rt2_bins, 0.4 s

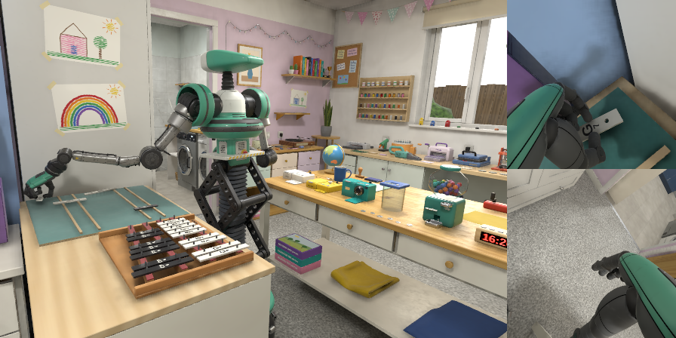R 316 -242 64, -24 -14 -96, 97 1 -24, 96, tips 15 -12 123, 21 106 124, 4 106 125, -13 107 122, -28 104 102. L 342 756 27, 20 -7 -98, -38 -93 -1, 8, tips 18 -30 107, 18 -62 108, 6 -44 63, -10 -42 56, -22 -42 52. Base. Camera -1146 1140 442, 64 -74 -20, -75 -66 3

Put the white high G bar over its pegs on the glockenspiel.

0 128 128 128 128 128 128 0 128 128 128 128 128 128 128 128 128 128 128 128 128 128 128 128 128 134 128 128 128 255 128 128 128 128 128 128 128 128 128 128 128 128 128 128 128 128 128 128
